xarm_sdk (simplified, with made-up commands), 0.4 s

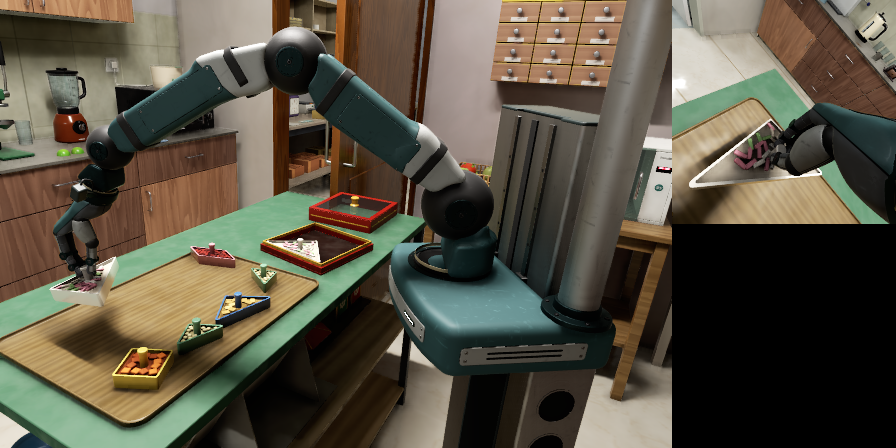R 703 -139 134, -19 16 -97, 90 -37 -24, 5, tips 16 37 124, 21 59 126, 4 55 123. Base. Camera 354 680 519, -13 -93 -34, -99 12 4
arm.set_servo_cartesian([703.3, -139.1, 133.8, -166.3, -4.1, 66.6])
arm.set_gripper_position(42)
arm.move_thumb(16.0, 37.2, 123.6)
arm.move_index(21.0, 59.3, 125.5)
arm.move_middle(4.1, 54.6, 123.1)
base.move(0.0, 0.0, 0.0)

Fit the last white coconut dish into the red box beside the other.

arm.set_servo_cartesian([685.1, -150.1, 132.1, -166.7, -4.1, 65.6])
arm.set_gripper_position(0)
arm.move_thumb(18.1, 47.5, 119.8)
arm.move_index(20.9, 48.6, 122.0)
arm.move_middle(4.2, 54.0, 123.5)
